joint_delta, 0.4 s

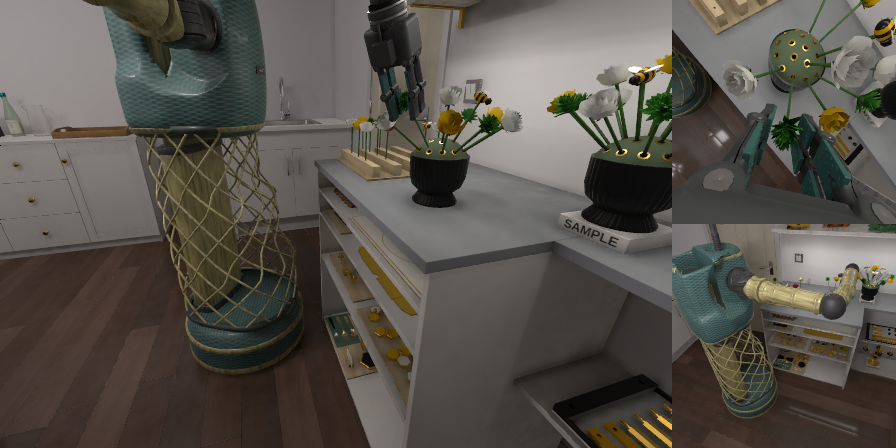R joints 100 77 78 107 101 65 -39, 718 -438 1119, 25 33 -91, 90 -42 10, 31. Torso joints 786. Base. Camera 734 -1091 1146, -22 89 -40, 97 23 -1

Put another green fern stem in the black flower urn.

R457488525493485485505499 T501
